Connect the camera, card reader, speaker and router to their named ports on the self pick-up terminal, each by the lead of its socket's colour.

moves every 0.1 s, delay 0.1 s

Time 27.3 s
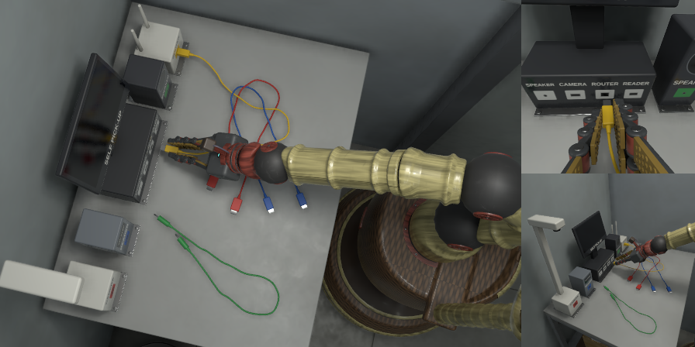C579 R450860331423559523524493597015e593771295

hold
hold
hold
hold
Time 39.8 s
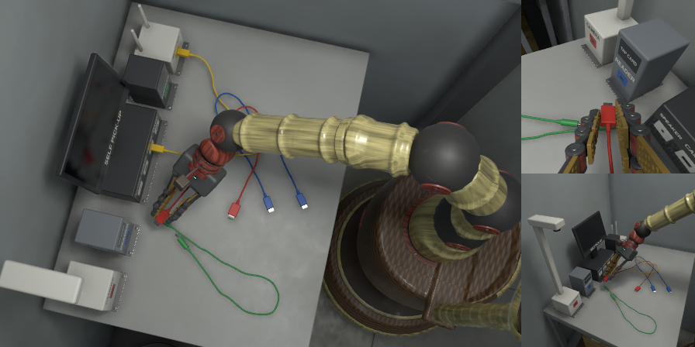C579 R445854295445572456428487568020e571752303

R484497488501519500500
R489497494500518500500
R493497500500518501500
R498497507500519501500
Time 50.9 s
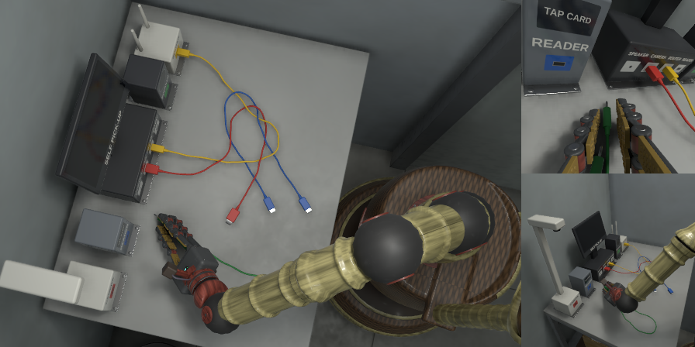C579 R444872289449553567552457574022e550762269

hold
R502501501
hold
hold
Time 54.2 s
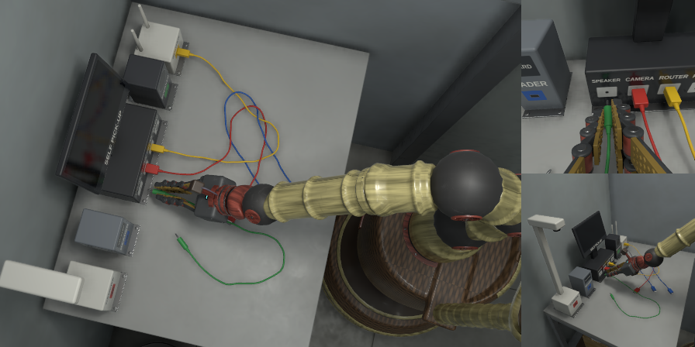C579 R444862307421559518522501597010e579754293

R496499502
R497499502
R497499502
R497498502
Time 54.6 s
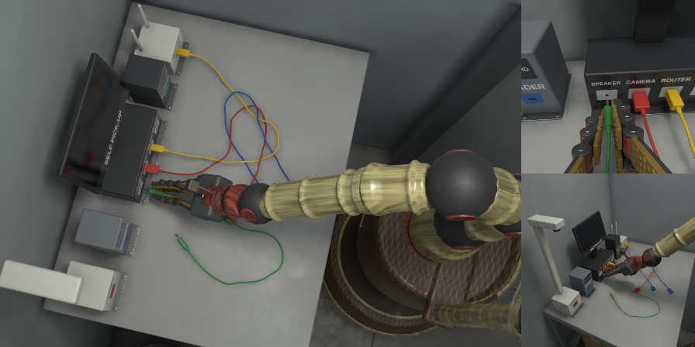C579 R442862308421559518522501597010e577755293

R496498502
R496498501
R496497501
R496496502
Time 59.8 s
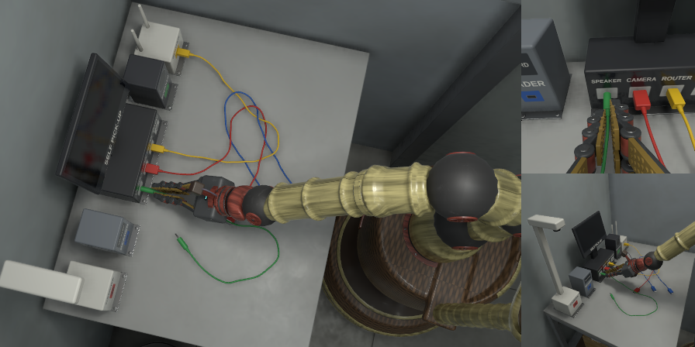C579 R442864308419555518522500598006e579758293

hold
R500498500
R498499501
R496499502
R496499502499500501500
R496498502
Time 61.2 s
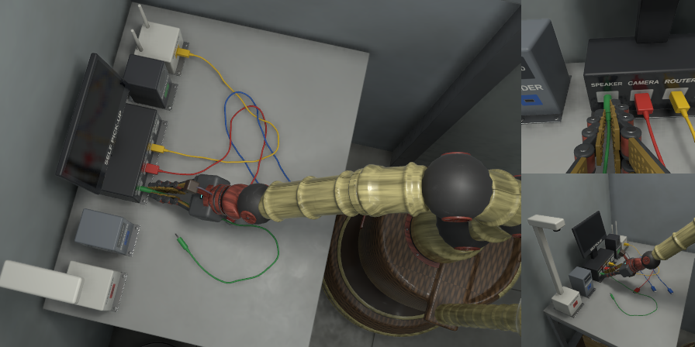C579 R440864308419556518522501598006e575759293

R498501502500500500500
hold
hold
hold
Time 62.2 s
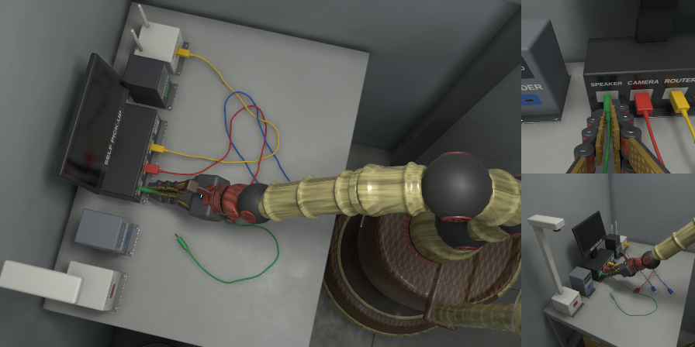C579 R440864308419556517522501598006e576759293

hold
R502498500
hold
hold
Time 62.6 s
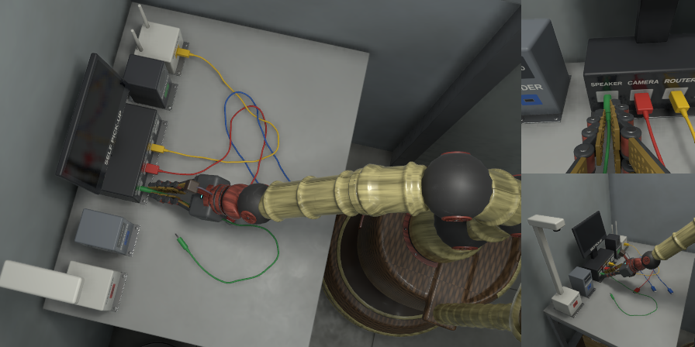C579 R440864308419556518522501598006e577759293

R502498501
R502498501500500500531
hold
hold
hold
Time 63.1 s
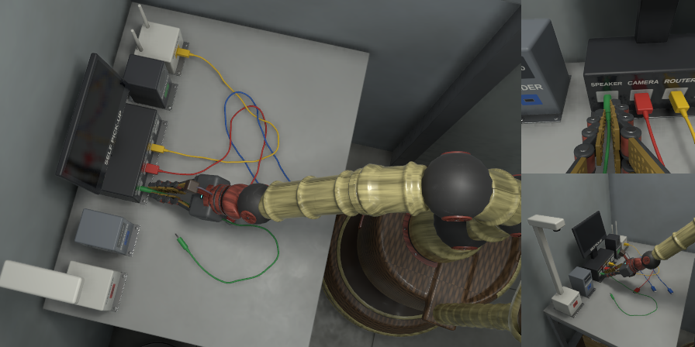C579 R440864308419556518522501598006e577759293

hold
hold
hold
hold
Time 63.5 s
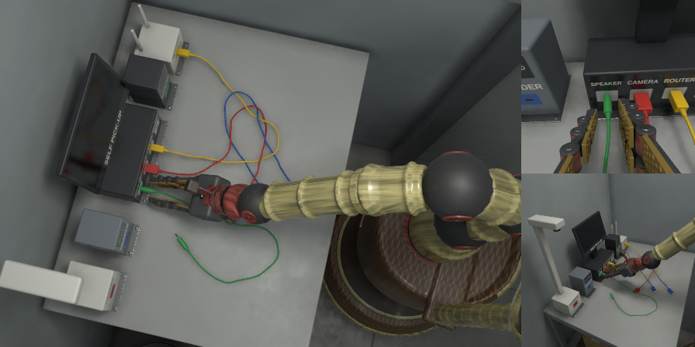C579 R440864308419556518522501598037e577759293

hold
hold
R503495500
R507488499500498499500
R513480498500495498500
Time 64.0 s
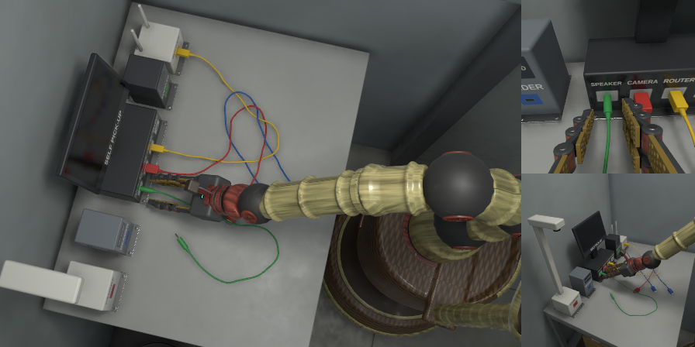C579 R441863308420557517521500598037e579758293

R522471497500491496500
R531471495500488494500
R536476494500486492500
R537485493501484490500e537504498
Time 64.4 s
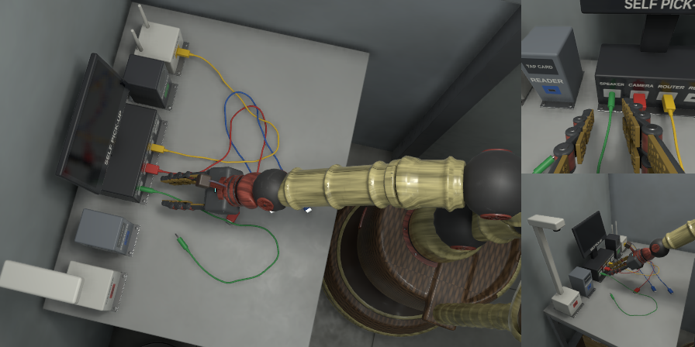C579 R453852306422563505505499600037e597756293

R536491493501484489500
R534496492502484489500
R534499493503483490500
R533500493503482491500
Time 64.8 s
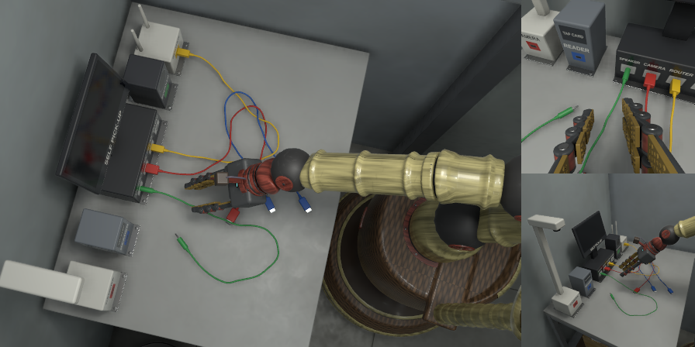C579 R468850303433574490481496598037e608756292

R531500494503482493500
R528501495503482496500
R524501496502481499500
R520501497501481501500
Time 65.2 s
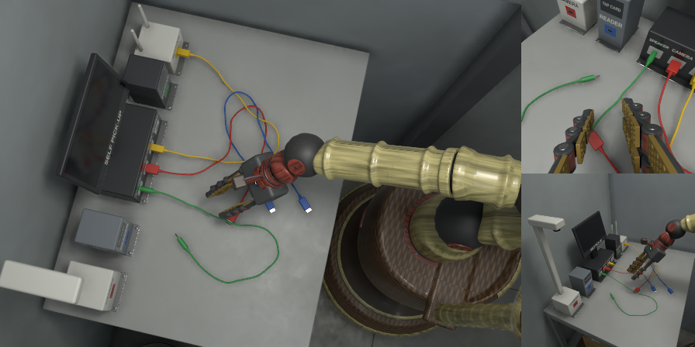C579 R479851301441578479459493591037e612756291

R515500499500481503500
R511501500498482505500
R508501501496482507500
R506503502495483507500
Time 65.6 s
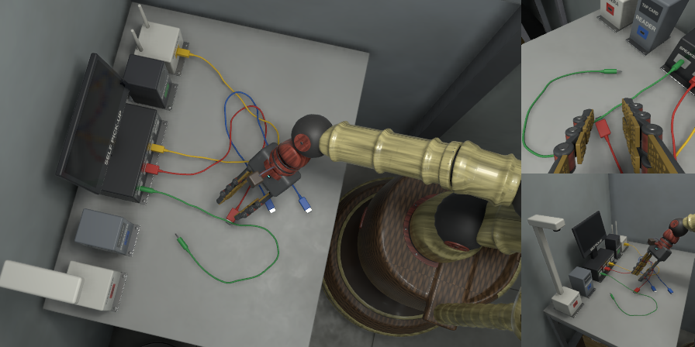C579 R485852300445574460434490574037e611760291

R505508502495483507500
R504513502496484506500
R504520502496486505500
R504523501497489504500
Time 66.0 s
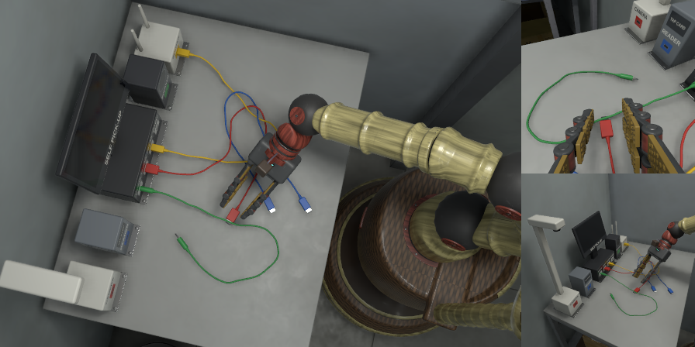C579 R486858301451566444419488557037e601763296

R503522501498493502500
R502515501499497501500
R501507500
hold
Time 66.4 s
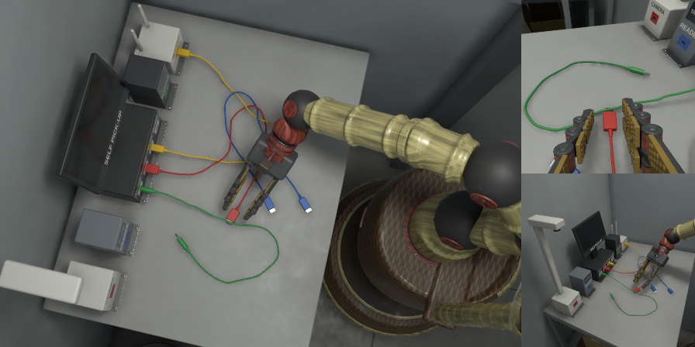C579 R486865301453564439415488552037e596766299

hold
hold
R501500501500500500493
R500501500500499500500
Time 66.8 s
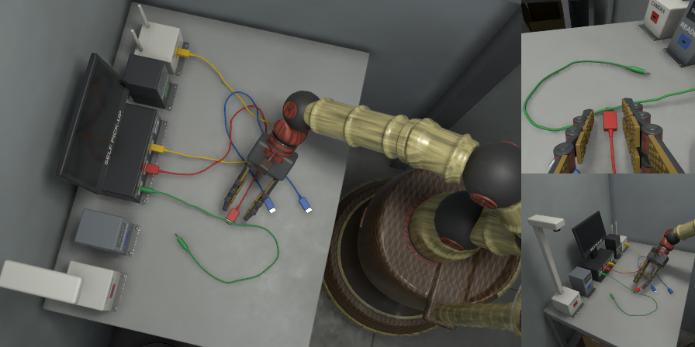C579 R486865301453564439416488552037e596766299

R499503500
R499503500500499500500
R499503500
R499503500500499501500
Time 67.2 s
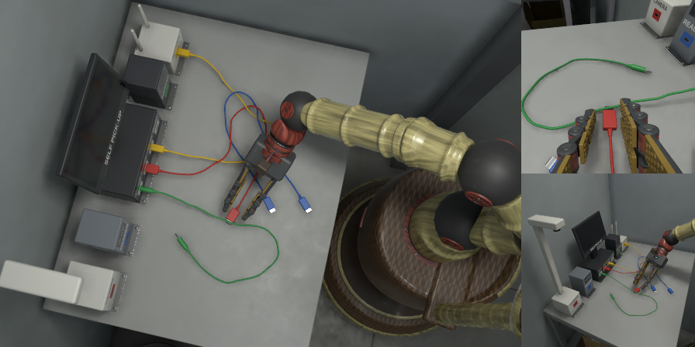C579 R485867301454564438415488551031e594767301

R499503500
R500503500500499500500
R501504500
R501504501
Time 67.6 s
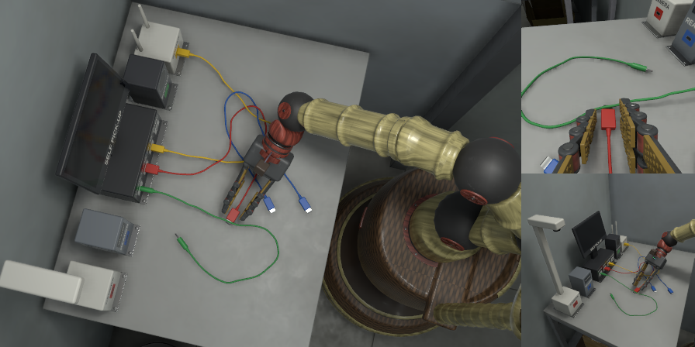C579 R485869301455564438414488550030e592767301

R500503501e498505501
R500502501
R501502500
R501501500
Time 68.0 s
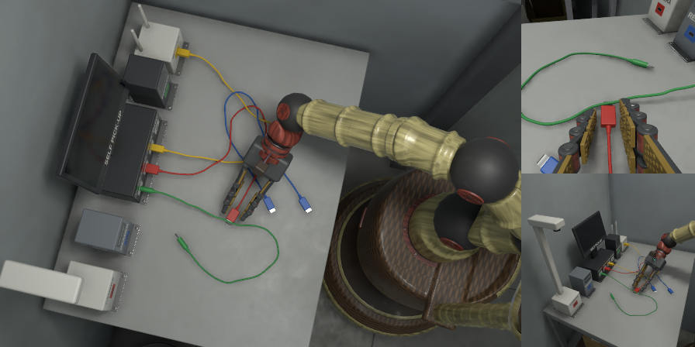C579 R485871301455564438414488550030e591769302

R502503500
R501498500
hold
hold
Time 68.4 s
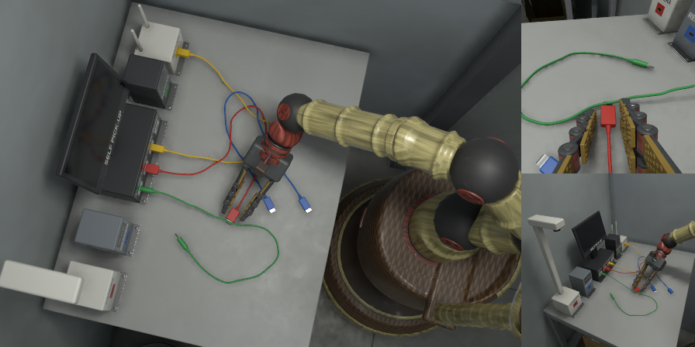C579 R485871301455564438414488550030e591769302

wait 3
R502499501500500500470
hold
R501499500
hold
hold
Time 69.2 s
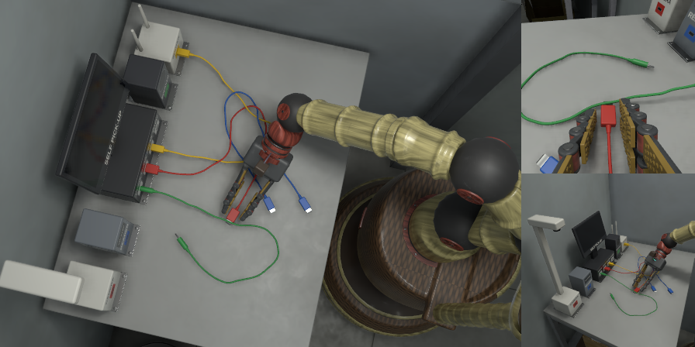C579 R485871301455564438414488550030e591769302

hold
hold
hold
hold
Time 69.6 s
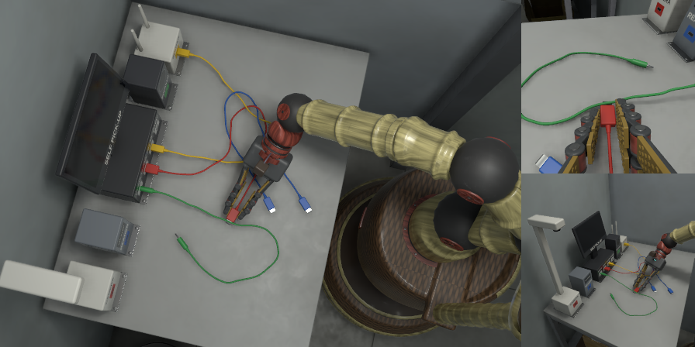C579 R485871301455564438414487550020e591769302

hold
hold
hold
R505497507500500500500
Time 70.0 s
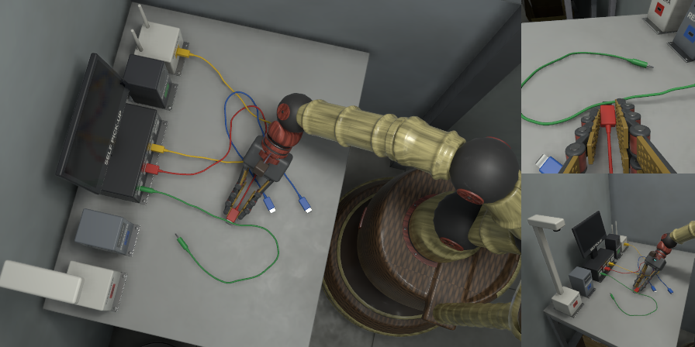C579 R484871301455564438414487550020e591769302

R509493514
R512483520500502500500
R512473519500505500500
R505464507500510500500
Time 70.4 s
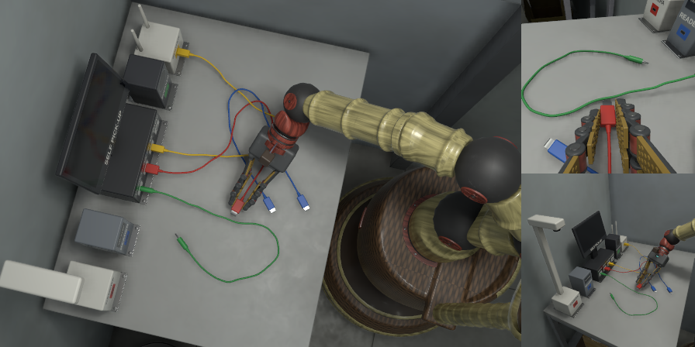C579 R489865308452564440416487553020e596767301

R496461491500514500500
R487470477501517500500
R482483469500519500500
R480493465499520500500
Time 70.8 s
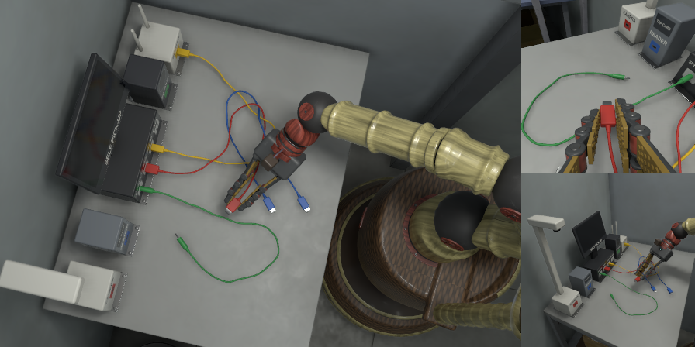C579 R485854302441565451428487569020e606763293

R478496464500520501500
R477498463500520501500
R475499463500519501500
R473499465500518500500
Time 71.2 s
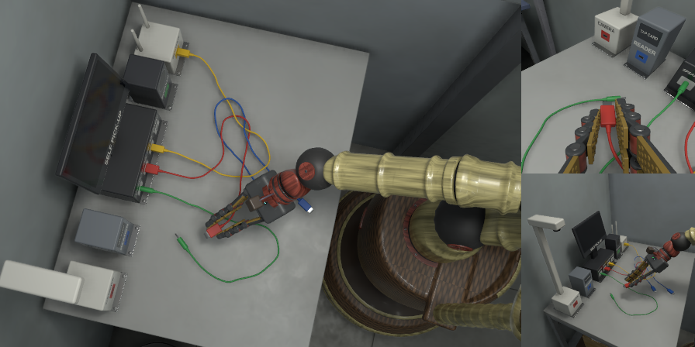C579 R474853284428564472455487588020e615761291

R472499466499518500500
R476499471499515501500
R481498478500511501500
R484497483500509501500
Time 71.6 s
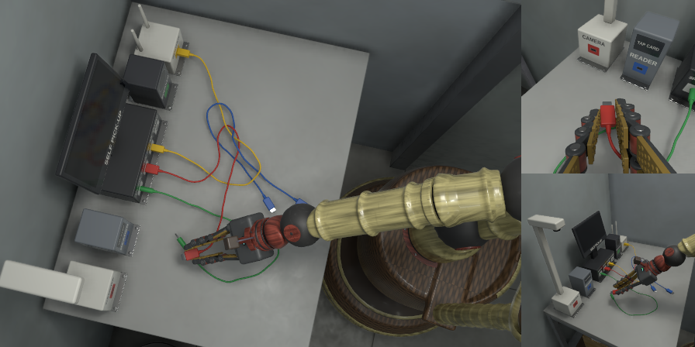C579 R464853272424564487474488596020e605754292

R484497484500509501500
R478498480500511500500
R469498474500515500500e455497480
R462502469500517500500e450509474
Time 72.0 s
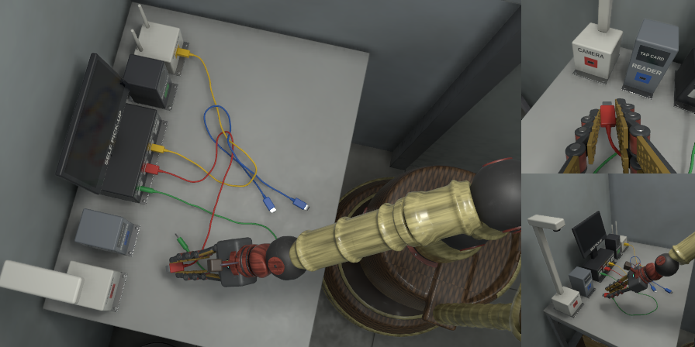C579 R453853263423564502492488599019e586747285

R459503468500518501500
R460505472499517501500
R465510479499514501500
R472513488500509502500
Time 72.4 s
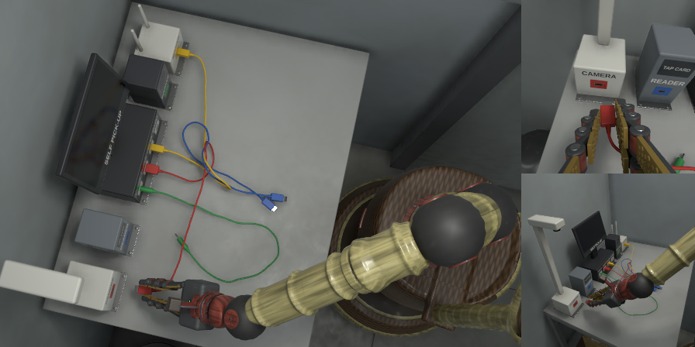C579 R436857250426564521517488598019e566754272

R480512495500505502500
R489508500
R496502501499501501500
hold
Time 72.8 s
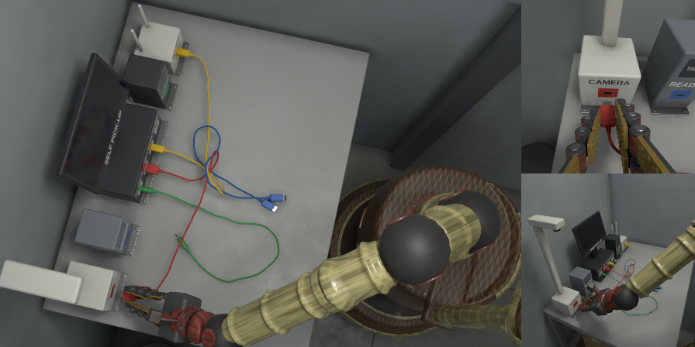C579 R430862249426563524522488597019e559758269

R501498501500500500500
hold
hold
hold
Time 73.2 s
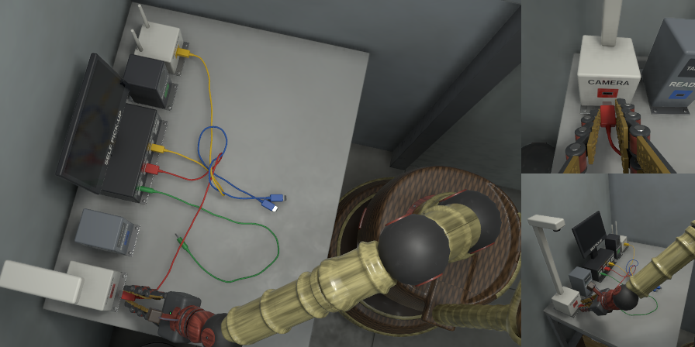C579 R430862249427563524522488597019e559758269

R500497501
R499497501
R497498502
R497499502
R497498502
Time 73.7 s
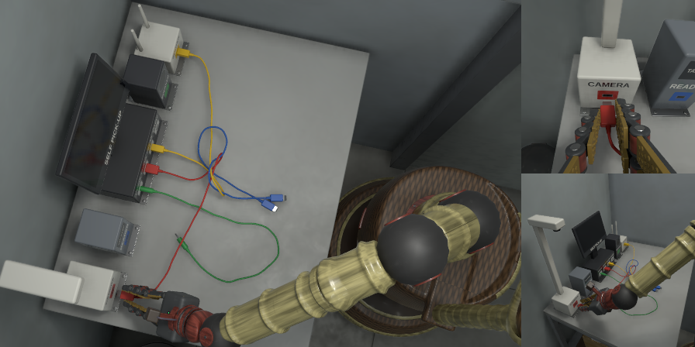C579 R429861249427563524522488597019e558758269

R497498502
R497498502
R496498501
R496497501
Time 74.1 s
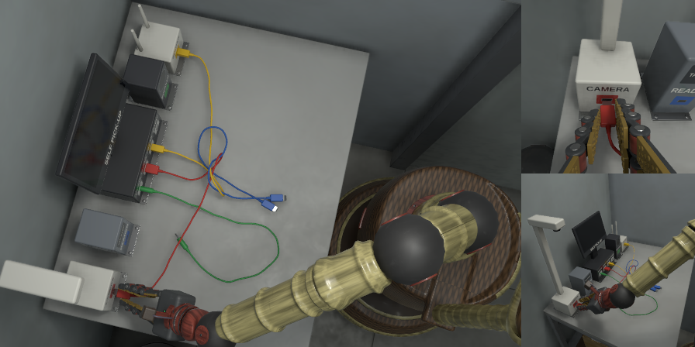C579 R427862250427563524522488597019e557759269

R496497502
R495497502
R493497502
R492498502
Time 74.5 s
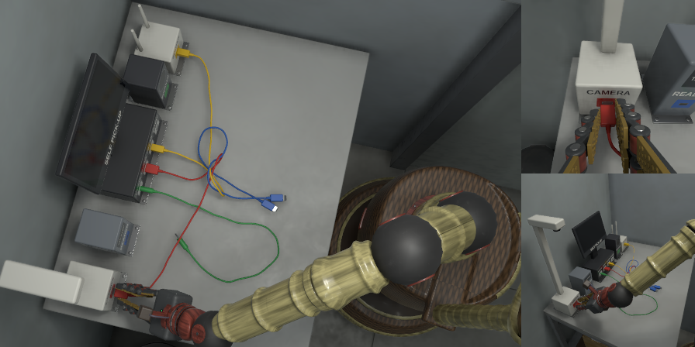C579 R425861250427564524522488597020e556759269

R491498503
R489498503
R489498503
R488498503
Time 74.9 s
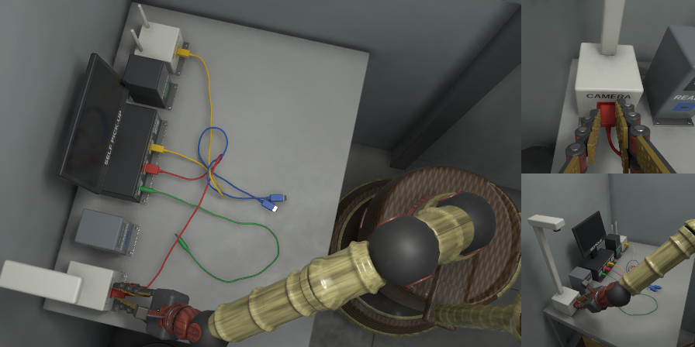C579 R424861250428565525522488597019e554760268

R500499501500500500500
R500499501500500502500
hold
hold
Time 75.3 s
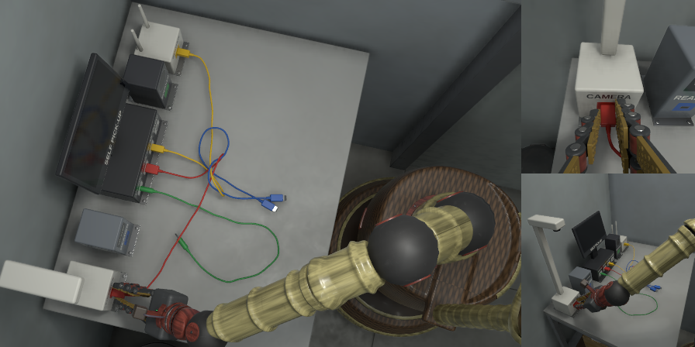C579 R424861250428565525522488597019e555760268

hold
hold
R500498501
R501498501500500502500
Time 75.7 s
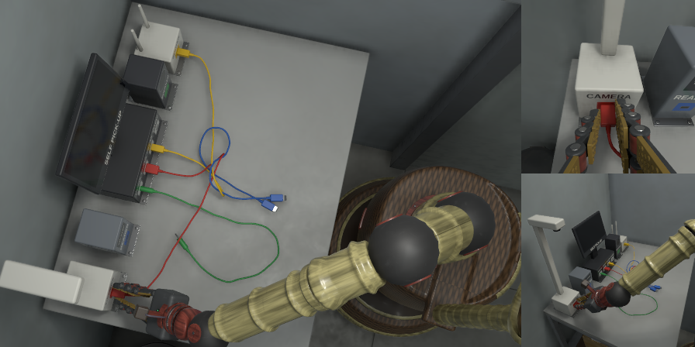C579 R424861250427564525523488597019e555760268

R502498501
hold
R502497501500500500500
hold
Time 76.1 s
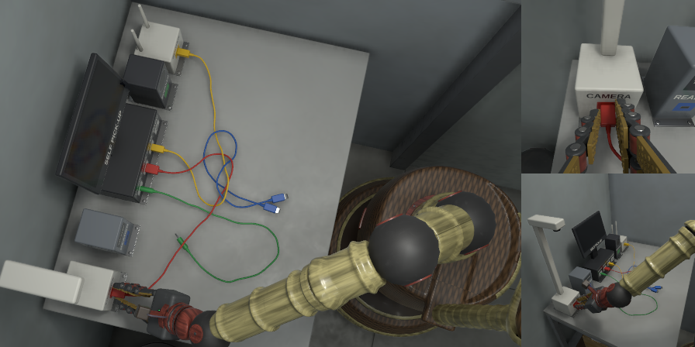C579 R424861250427563525523489597019e556760269

hold
R502498501500500500510
hold
hold
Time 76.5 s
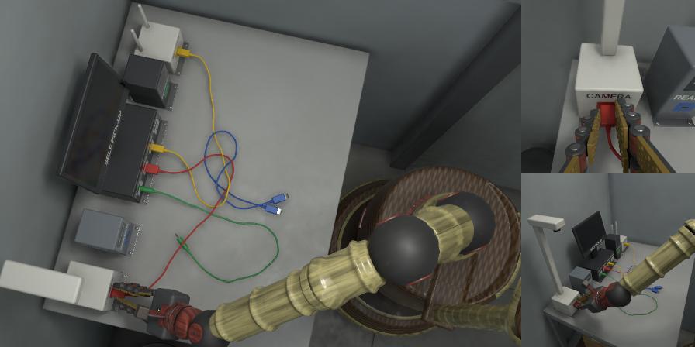C579 R424861250427564524522489597019e556760269

hold
R502498500
hold
R502497500
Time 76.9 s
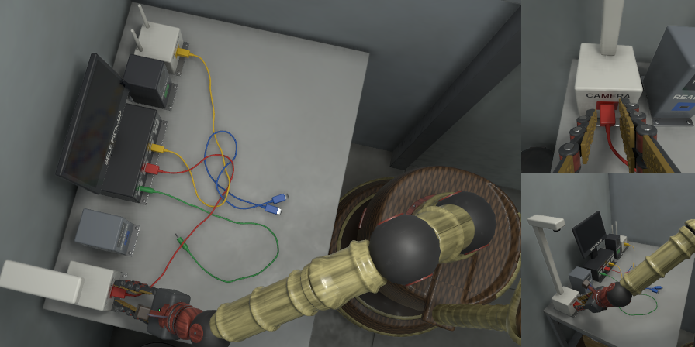C579 R424861250427564524522488597030e556760269

R506490500500501500500
R512482500501503500500
R520474502503506500500
R526472506505509500500
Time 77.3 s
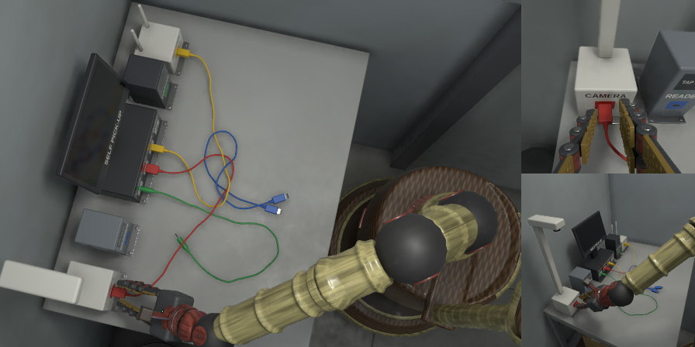C579 R428857250428563527525487596030e558758269

R528481512507512499500
R527492517508515498500
R525500520509516498500
R524502520509516497500
